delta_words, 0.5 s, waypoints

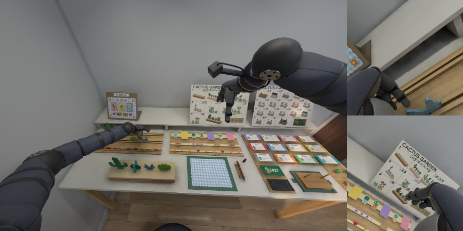R 184 261 339, 0 100 0, 8 0 100, 96, tips 15 -12 123, 21 106 124, 4 106 125, -13 107 122, -28 104 102. L -231 654 520, 0 100 0, 1 0 -100, 6, tips 15 -32 124, 15 -62 126, 7 -43 74, -10 -40 66, -21 -39 59. Base. Head 5 41. Camera 728, 0 66 75, 100 0 0

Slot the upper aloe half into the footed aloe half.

R near 1 L down 12 tipaway 0 close 1i501500500m500500500r500500500l499499499 B500500500 E501501
